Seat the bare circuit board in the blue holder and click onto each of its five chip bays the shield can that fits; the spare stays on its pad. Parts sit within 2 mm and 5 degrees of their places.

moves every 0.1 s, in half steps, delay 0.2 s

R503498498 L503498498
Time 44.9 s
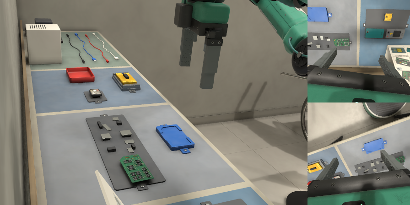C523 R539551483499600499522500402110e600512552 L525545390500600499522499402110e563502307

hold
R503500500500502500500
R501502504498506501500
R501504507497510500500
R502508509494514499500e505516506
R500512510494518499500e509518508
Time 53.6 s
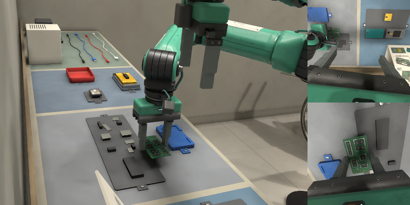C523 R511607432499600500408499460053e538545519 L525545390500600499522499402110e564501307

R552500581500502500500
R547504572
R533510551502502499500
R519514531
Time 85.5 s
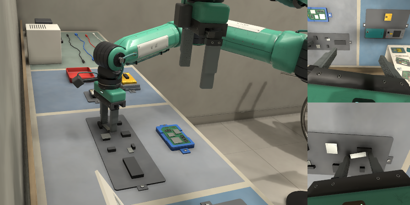C523 R476614464500600500441500581048e545546528 L525545390500600499522499402110e563502307

hold
hold
R503490498
R503480498
R518470496501502502500
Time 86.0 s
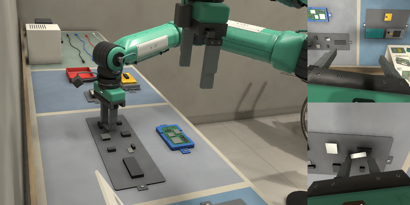C523 R476614464501600500441501581039e545546528 L525545390500600499522499402110e563502307

R545466490501506502500
R576470483500510500500
R598484479500512500500
R609494477500512500500
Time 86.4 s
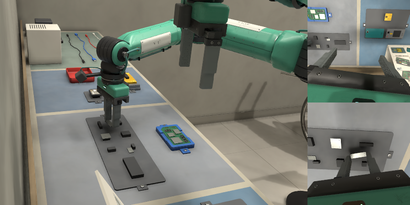C523 R480609463500600500443500582039e547545530 L525545390501600499522499402110e563502307

R614498476500512500500e530496525
R615498475502512499500
R614498473502512499500
R611500476500512500500
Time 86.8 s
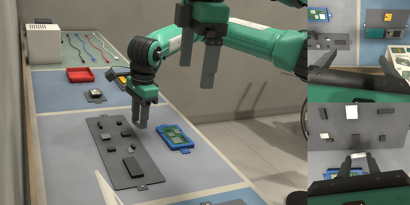C523 R502607459499600500450499587039e554544537 L525545390501600499522499402110e563502307

R607502477499512498500
R589508480500512497500
R560514486502508499500
R534514491500504500500
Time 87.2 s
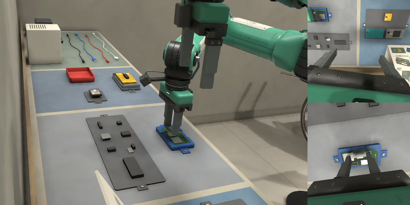C523 R525607454498600501458499591039e559545541 L525545390501600499522499402110e563502307

R515508496
hold
hold
hold
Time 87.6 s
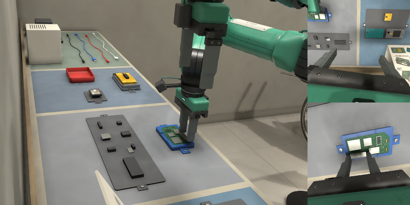C523 R533610452498600501462499592039e560546541 L525545390501600499522499402110e563502307

R502500499
R502502499502500499500
R503502498
R503502498
hold
